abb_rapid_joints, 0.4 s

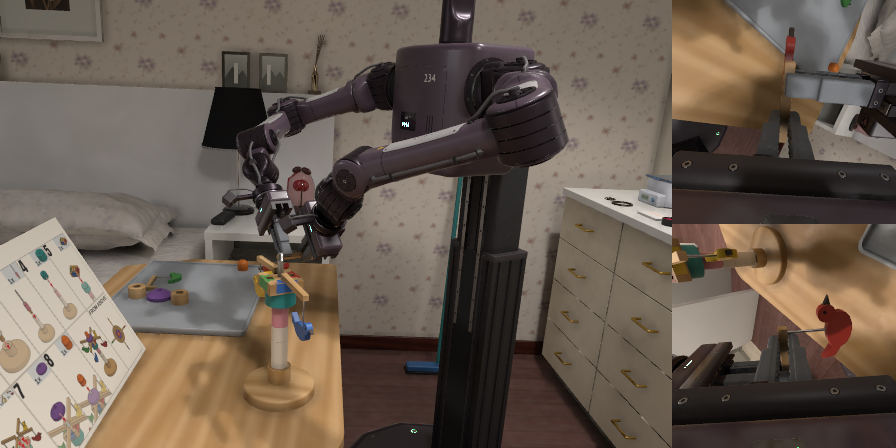R joints 63 48 -82 105 -47 7 141, 442 -12 177, 0 71 -71, 0 -71 -71, 9. L joints 79 49 -105 114 -32 7 150, 400 0 176, -1 -71 -71, 1 -71 71, 9. Torso joints 800. Base. Camera 852 976 520, -46 -85 -25, -89 46 4
T_ROB_R: MoveAbsJ [62.8,47.9,-81.7,105.5,-47.1,7.5,140.7], vmax, fine, tool0;
T_ROB_R: g_MoveTo 8.8;
T_ROB_L: MoveAbsJ [79.1,49.3,-105.4,114.3,-31.8,6.7,150.1], vmax, fine, tool0;
T_ROB_L: g_MoveTo 8.8;
Set_torso [800.1];
Set_base [0.0,0.0,0.0];

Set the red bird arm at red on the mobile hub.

T_ROB_R: MoveAbsJ [62.7,47.8,-81.7,105.5,-46.9,7.2,140.9], vmax, fine, tool0;
T_ROB_R: g_MoveTo 22.7;
T_ROB_L: MoveAbsJ [79.0,49.4,-105.4,114.5,-31.6,6.3,150.3], vmax, fine, tool0;
T_ROB_L: g_MoveTo 0.0;
Set_base [0.1,0.0,0.0];
